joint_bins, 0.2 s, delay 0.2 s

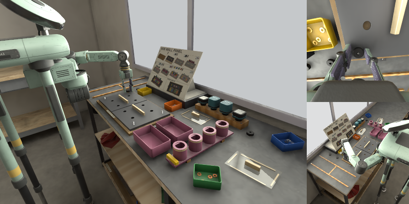R joints -87 109 81 122 70 87 -119, 590 152 49, 0 0 -100, -99 12 0, 37. Torso joints 580. Base. Camera 77 -1020 514, 48 77 -42, 83 -55 -7

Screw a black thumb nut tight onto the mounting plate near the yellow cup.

128 128 128 128 128 128 127 78 128 128 128 128
